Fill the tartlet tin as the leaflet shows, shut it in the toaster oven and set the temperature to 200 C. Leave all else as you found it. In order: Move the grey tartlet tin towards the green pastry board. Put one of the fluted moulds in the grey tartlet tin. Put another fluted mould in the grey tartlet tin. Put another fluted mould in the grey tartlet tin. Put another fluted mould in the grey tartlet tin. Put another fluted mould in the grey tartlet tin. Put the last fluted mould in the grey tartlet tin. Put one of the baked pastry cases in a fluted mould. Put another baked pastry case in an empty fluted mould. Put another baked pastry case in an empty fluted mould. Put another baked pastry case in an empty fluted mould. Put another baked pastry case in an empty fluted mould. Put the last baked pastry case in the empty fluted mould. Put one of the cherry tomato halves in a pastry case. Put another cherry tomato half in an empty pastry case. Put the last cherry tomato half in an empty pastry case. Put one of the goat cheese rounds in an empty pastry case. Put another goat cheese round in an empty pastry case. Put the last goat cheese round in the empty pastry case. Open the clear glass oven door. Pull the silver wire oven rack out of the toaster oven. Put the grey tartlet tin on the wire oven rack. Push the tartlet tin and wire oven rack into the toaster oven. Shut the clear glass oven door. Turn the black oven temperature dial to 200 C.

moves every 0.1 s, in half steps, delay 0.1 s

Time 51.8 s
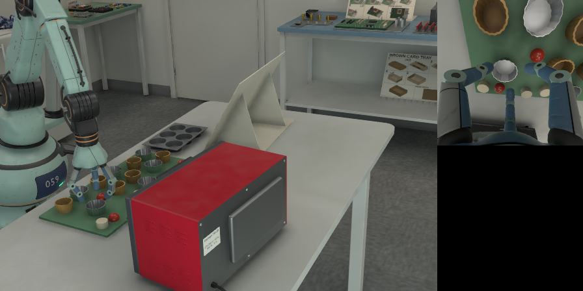C523 R402675582500600501579499562066t500458646i535520647m464520647e370550633

R499502493
hold
R500500500
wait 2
R503514497
R506528496
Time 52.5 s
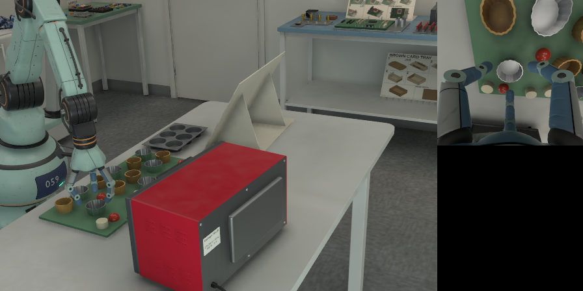C523 R402676582500600500579500562069t500457647i536521647m463521647e370551632

R505530498
R502524501498500499500
hold
R500504500
hold
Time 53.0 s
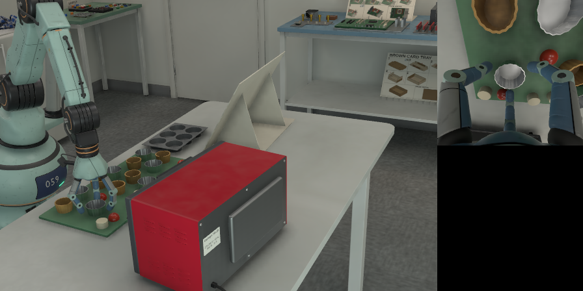C523 R402681581500600500579500562069t500457647i536521647m463521647e372553630

Rt500512500i490494500m511494500
hold
Rt500512500i489494500m511494500
Rt500502499i499499499m502499499
Rt500503499i495497498m506497498
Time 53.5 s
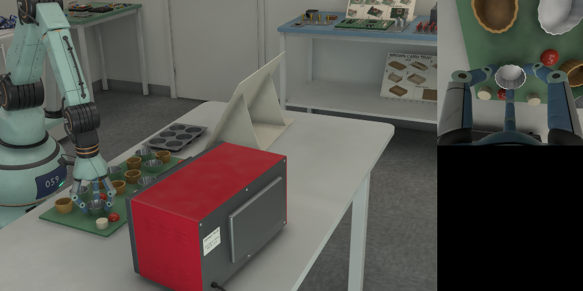C523 R403681581500600500579500562051t500467647i529517647m471517648e372553630

Rt500506497i492495496m509495496
Rt500506498i492495497
Ri492496498
hold
hold
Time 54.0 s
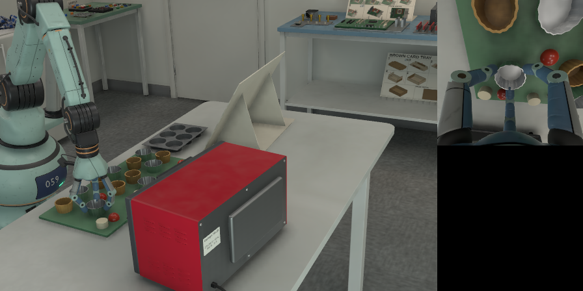C523 R403681581500600500579500562050t500467646i529516646m472516646e372553630

R501468503m507496498
R504440512
R512446546
R524470579
R532490597502502501500
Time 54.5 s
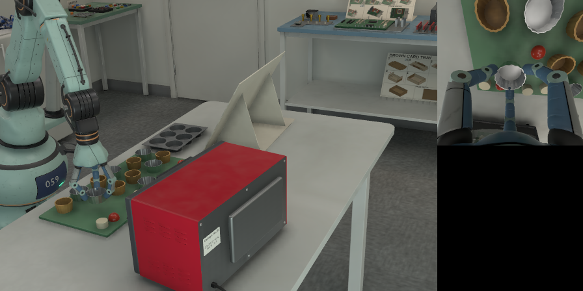C523 R404672588500600499579500562050t500467646i529516646m471516646e369546639

R532498602
R533500604
R533500606500502500500
R533500606
R535500605503502499500
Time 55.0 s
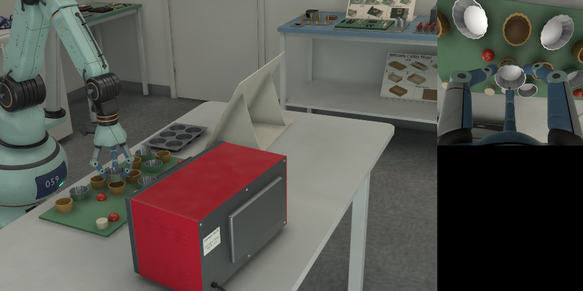C523 R413671616500600499580501560050t500467646i529516646m471516646e368542651

R533500604
R533500606503502499500
R533500604
R535502605503502499500
R534502607
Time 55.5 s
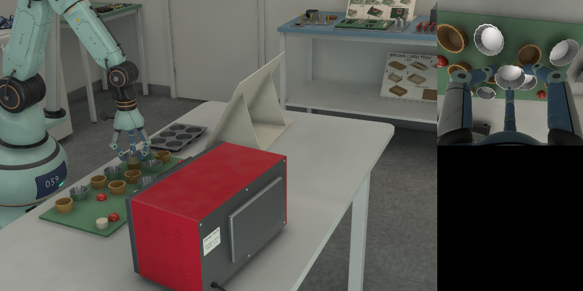C523 R422671645500600499581501559050t500467646i529516646m471516646e369541659

R534500607502502501500
R533500604
R535502605503502499500
R535502605
R533500604503502499500
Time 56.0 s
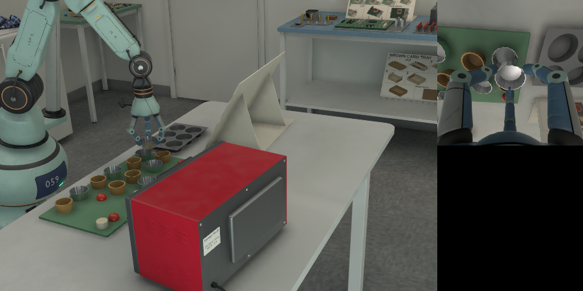C523 R432671676500600499582501557050t500467646i529516646m471516646e376543667

R534500607
R533502604502502501500
R533502604
R533502604503502499500
R534506607503502499500
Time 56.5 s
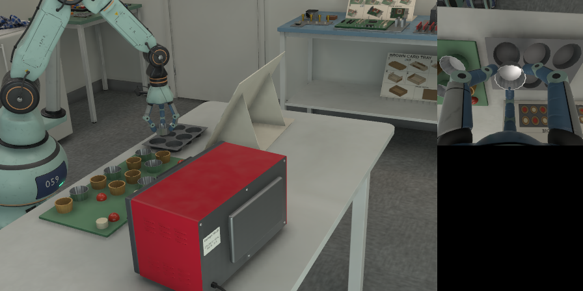C523 R440671703500600499583501556050t500467646i529516646m471516646e384549679

R534510602
R529516589
R522518569i493495498m508497498
R513514542
R507508520
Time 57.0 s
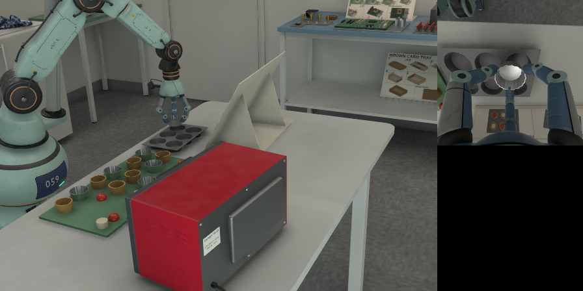C523 R447675727500600499583501555050t500467646i529516646m472516646e392557690

hold
R501500503
hold
hold
hold
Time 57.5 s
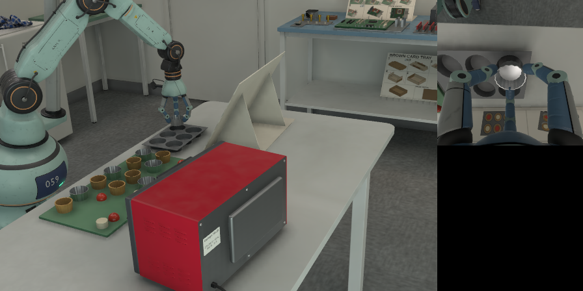C523 R448675728500600500583500555050t500467646i529516646m472516646e392557691

R501516498
R501530498
R501532498
R501524498t500504499i494497499m505497499
R500514500t500501500i498499500m502499500
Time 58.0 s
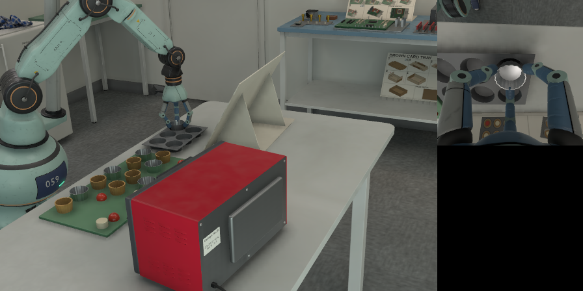C523 R448681727500600500583500555050t500467646i529516646m472516646e395560692

Rt500499500i501500500m499501500
Rt500497500i503502500m497502500
Rt500496500i504502500m496502500
hold
Rm498501500
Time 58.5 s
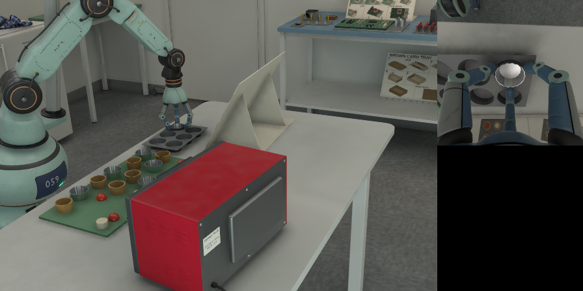C523 R448682727500600500583500555059t500463646i533518646m467519647e395560692

Ri502501500
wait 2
R498472495500502500500t500496500i504503500m496502500
R494446487500506500500t500495500
R483454456500514500500i502502500m497502500
R470478425500522500500i501501500
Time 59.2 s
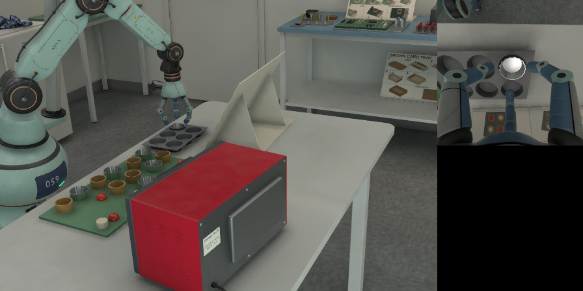C523 R446674723500600500586500551067t500458646i537521646m464520647e390555688

R466492408500526500500m499501500
R463498405499528502500
R463500405499530502500
R464500403499530502500
R464500403500528500500
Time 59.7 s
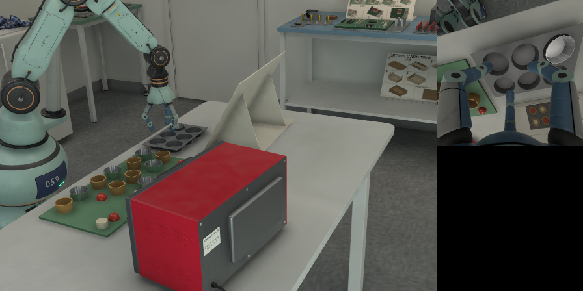C523 R435673694500600501597500524069t500458646i537521646m463521646e382547675

R463500405500526500500
R462502407497524501500
R464506408497520501500
R470508421497512501500
R476508436497506501500
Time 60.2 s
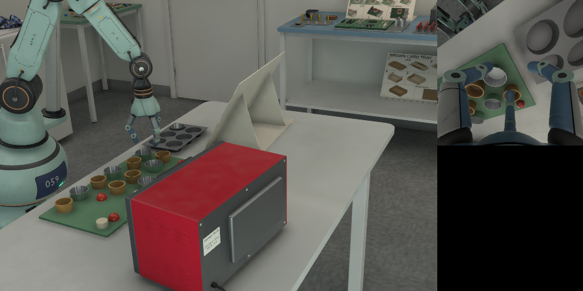C523 R427674672500600500600500507069t500458646i537521646m463521646e374543665

R485508462
R492504482
R497502492
R499500497500500500500
hold
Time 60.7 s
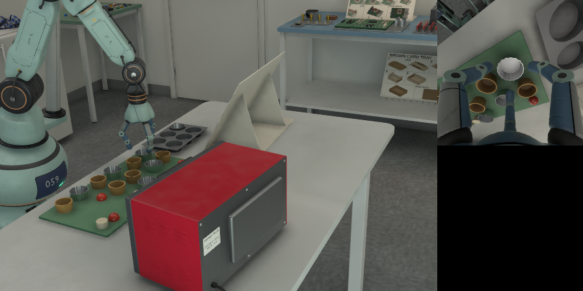C523 R424675666500600500600500506069t500458646i537521646m463521646e373542664

hold
hold
R500514500
R499528502
R499530502
R499524502
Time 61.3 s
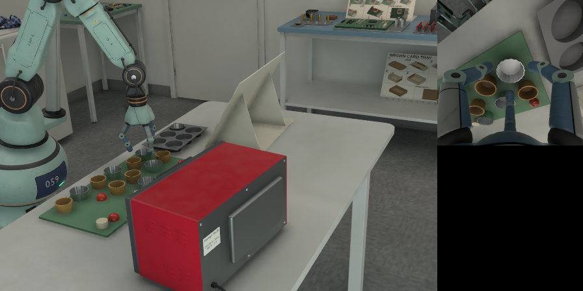C523 R424679667500600500600500506069t500458646i537521646m463521646e377544664

R500514500
hold
R500500500
Rt500506500i495497500m505497500
Rt500512500i490494500m510494500
Rt500512500i490494500m510494500
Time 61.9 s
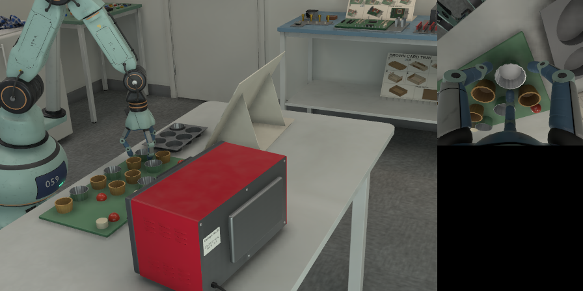C523 R424682667500600500600500506064t500461646i535520646m465520647e378545664

Rt500512500i490494500m510494500
Rt500501499i498499499m502499499
Rt500503498i494497498m506497498
Rt500505497i492496496m508495496
Ri492496497m508496497
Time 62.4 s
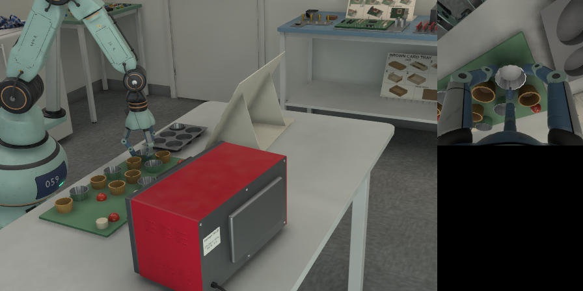C523 R424682667500600500600500506049t500468646i529516646m472516646e378545664

Ri493496498
Rm507496498
Rt500505499
R500494500
R499470502
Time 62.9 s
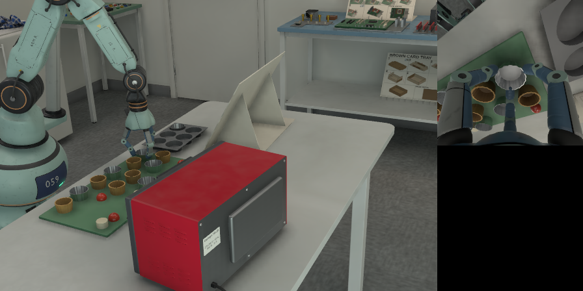C523 R424680667500600500600500506049t500468646i529516646m472516646e378545664

R501446507500496500500
R511452532500484500500
R523470561500474500500
R529486577500468500500
R530498579500466500500
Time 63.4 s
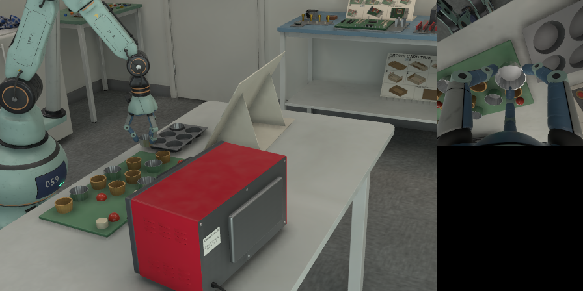C523 R428671678500600499597500523049t500468646i529516646m472516646e373542667

R529502583502464501500
R530502586502464501500
R532502586500468500500
R531502588500472500500
R528506580502482501500
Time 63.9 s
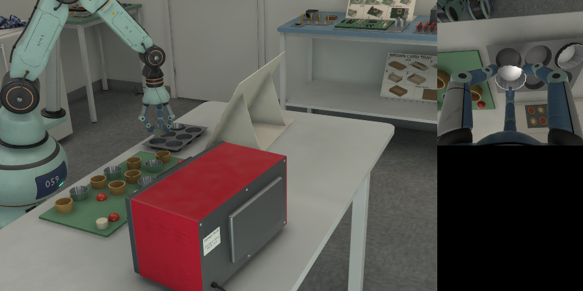C523 R437672702500600499586501552049t500468646i529516646m472516646e382547677

R523508565503492499500
R514506540
R507502520
hold
R502500501
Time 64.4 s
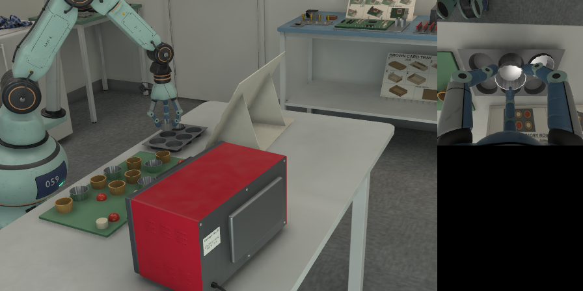C523 R440673712500600500584500555049t500468646i529516646m472516646e385550682

R502500501
hold
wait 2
R500520500
R500538500
R500542500
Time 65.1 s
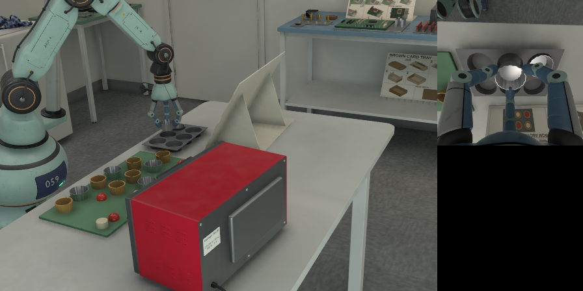C523 R440676712500600500584500555049t500468646i529516646m472516646e388552683

R500534500t500504499i495497499m505497499
R498520499t500501500i498499500m502499500
R498508499t500499500i501501500m499501500
Rt500497500i503502500m497502500
R500500500t500495500i504502500m496502500
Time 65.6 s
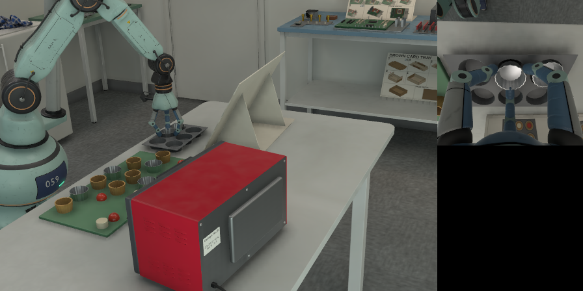C523 R440682712500600500584500555051t500467646i530517646m471517646e390554684

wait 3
Rt500499500
hold
hold
R500470496t500496500i504502500m496502500
R499446482500498500500i504503500
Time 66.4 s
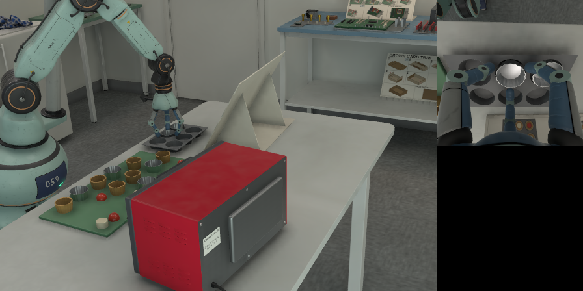C523 R440681712500600500584500555060t500462646i533518646m467519646e389553683

R495454448500494500500m496502500
R494478413500492500500t500498500
R494492398500492500500m499501500
R493498396499492502500
R492500393497490501500
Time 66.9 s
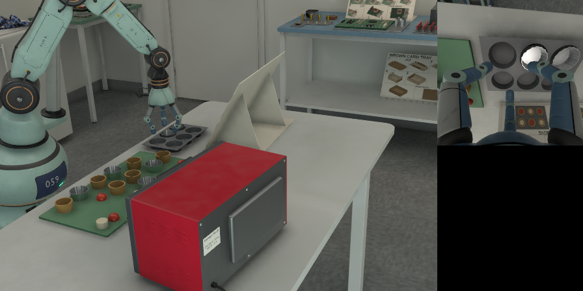C523 R439673693500600501580499560069t500458646i537521646m463521646e382547672

R492500393498490499500
R493500396498490499500
R492500393497492501500
R492504393497492501500
R492506397498494499500
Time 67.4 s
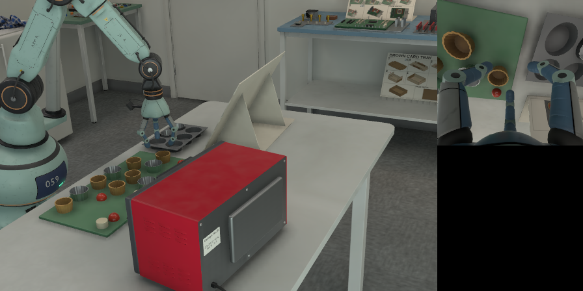C523 R436673661500600501574500567069t500458646i537521646m463521646e379546662

R494508409498496499500
R494510429
R497508455
R500504478
R501502492
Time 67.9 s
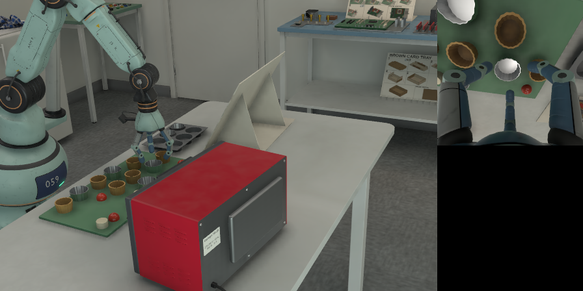C523 R435675644500600501573499569069t500458646i537521646m463521646e379547656

hold
R500500500
hold
hold
R500514500
R499528502
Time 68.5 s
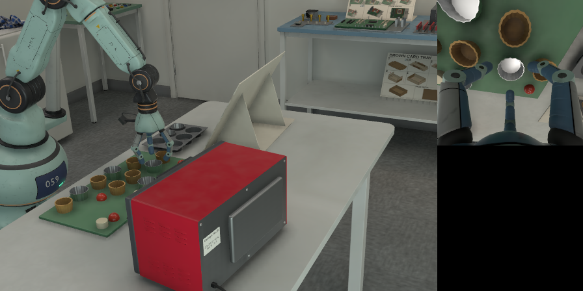C523 R435676644500600500573500569069t500458646i537521646m463521646e380548656

R497530501
R497524501
hold
R500504500
hold
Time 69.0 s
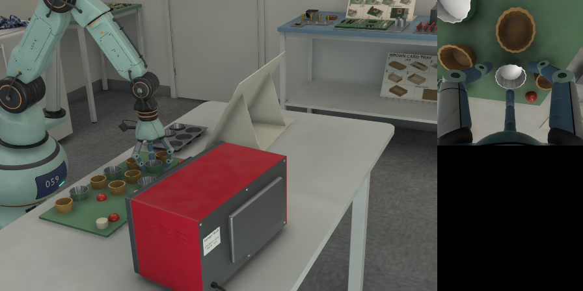C523 R435681644500600500573500569069t500458646i537521646m463521646e383550655

Rt500512500i490494500m510494500
hold
Rt500512500i490494500m510494500
Rt500504500i496498500m504498500
Rt500502499i496498499m504498499
Rt500505498i492495497m508496497
hold
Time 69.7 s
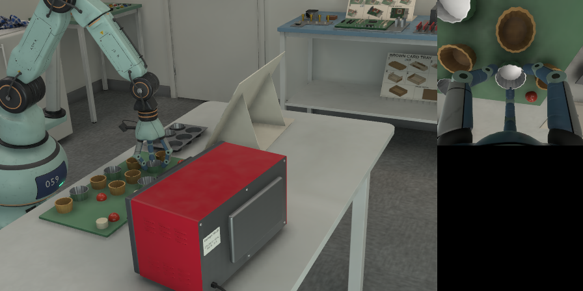C523 R435681644500600500573500568050t500468647i529517647m471516647e383550655

Ri493496497
Rm506496498
hold
hold
R501470503
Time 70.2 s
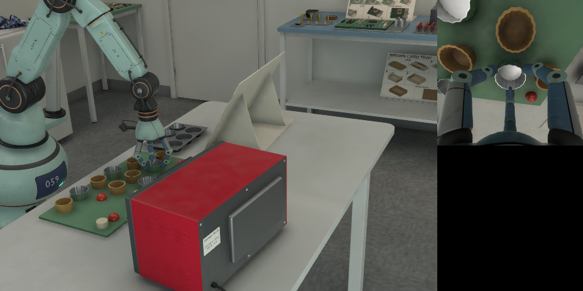C523 R435681644500600500573500568049t500468646i529516646m472516646e383550655

R500444511
R497450540500504500500
R497470572499510502500
R498486594499512502500
R495496602502512501500
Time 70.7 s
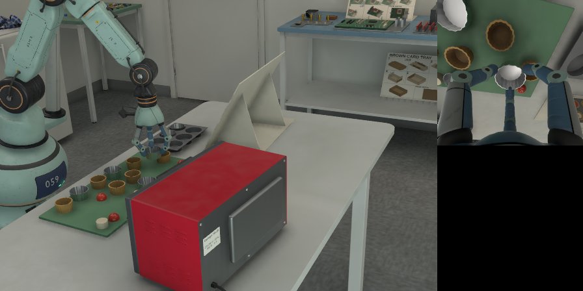C523 R435671655500600499576501565049t500468646i529516646m472516646e376544662

R495500604503512499500
R495500604502512501500
R496502604502510501500
R496504600502508501500
R495506587502506501500
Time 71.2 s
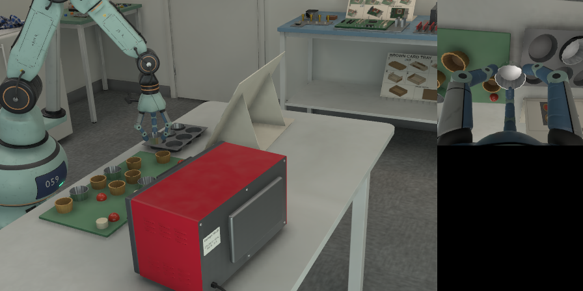C523 R433672683500600499582501557049t500468646i528516646m472516646e377544670

R497506570
R499506545
R499504519503500499500
R500502506
R500500504
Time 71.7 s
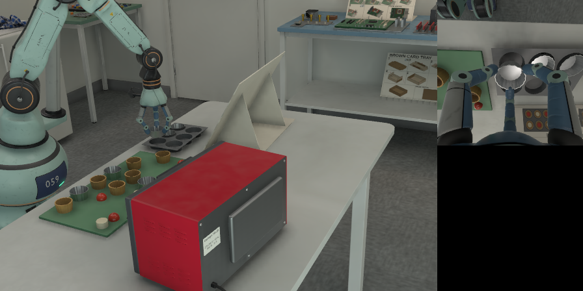C523 R433673696500600500584500555049t500468646i528516646m472516646e379545674

hold
hold
hold
R500520500
R500540500
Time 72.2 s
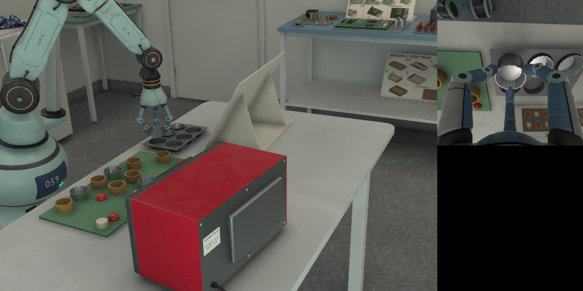C523 R432674697500600500583500555049t500468646i528516646m472516646e380546675

R500542500
R500536500i496497499m505497498
R498520499t500501500i498499500m502499500
R500506500t500499500i501501500m499501500
Rt500497500i503502500m497502500
